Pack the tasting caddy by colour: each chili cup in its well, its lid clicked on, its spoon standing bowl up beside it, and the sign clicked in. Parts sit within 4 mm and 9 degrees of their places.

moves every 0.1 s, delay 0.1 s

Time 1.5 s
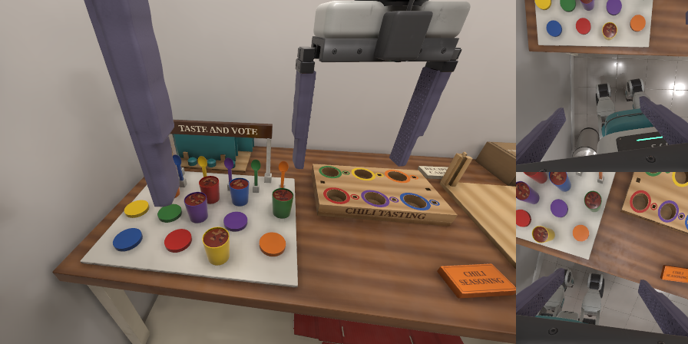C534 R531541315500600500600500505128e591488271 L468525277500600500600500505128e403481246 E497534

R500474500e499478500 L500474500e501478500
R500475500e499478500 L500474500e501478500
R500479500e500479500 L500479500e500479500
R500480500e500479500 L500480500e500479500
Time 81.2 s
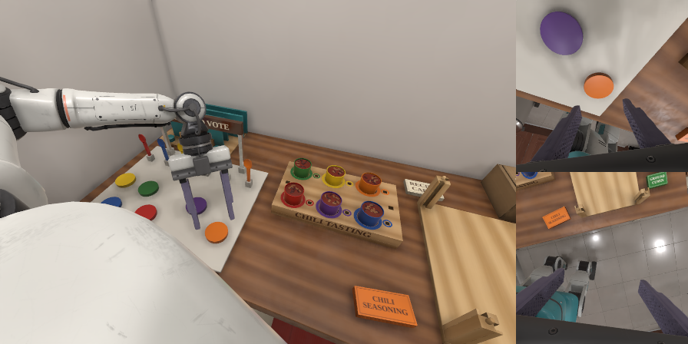C543 R585538228500600500574500433128e601495158 L474616328516589456594500533072e400539322 E543542

L500504500
hold
hold
L500505501
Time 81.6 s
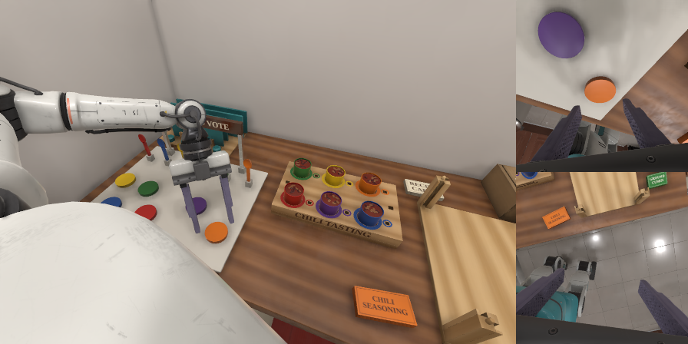C543 R585538228500600500574500433128e601495158 L474619328516588456594500533072e400540322 E543542

L500511501
L500516500
L500517500
L500514500
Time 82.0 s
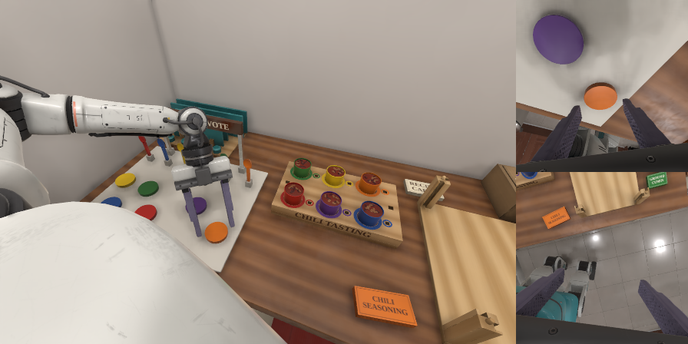C543 R585538228500600500574500433128e601495158 L474624329516588456594500533072e401540323 E543542

L500509501
L500504500
L500501500
hold
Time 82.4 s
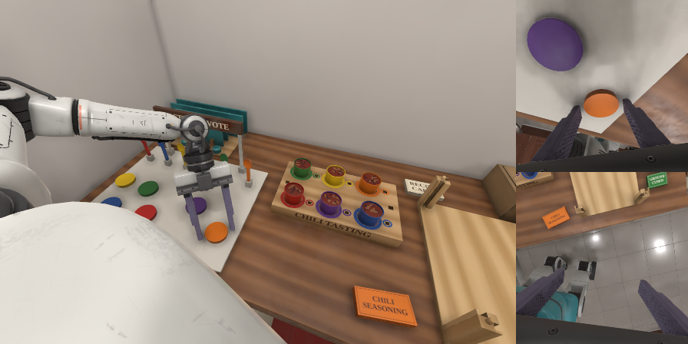C543 R585538228500600500574500433128e601495158 L474627329516588456594500533072e402540324 E543542

L500500500500500500480
hold
L500501500
hold
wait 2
